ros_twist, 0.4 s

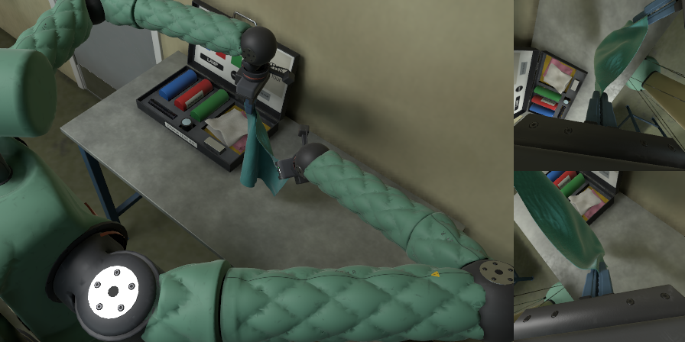R 661 -150 290, 30 48 -82, 84 -54 -1, 2. L 677 7 405, -2 7 -100, -96 -27 0, 2. Base. Camera -34 -569 1317, 49 37 -79, 64 -77 3

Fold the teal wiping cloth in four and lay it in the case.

right_twist: {linear: {x: -0.074, y: -0.044, z: 0.034}, angular: {x: -0.34, y: 0.20, z: -0.07}}
right_gripper: {position: 0.004}
left_twist: {linear: {x: -0.010, y: 0.006, z: -0.033}, angular: {x: 0.01, y: 0.01, z: -0.67}}
left_gripper: {position: 0.004}
cmd_vel: {linear: {x: 0.000, y: 0.000}, angular: {z: 0.000}}
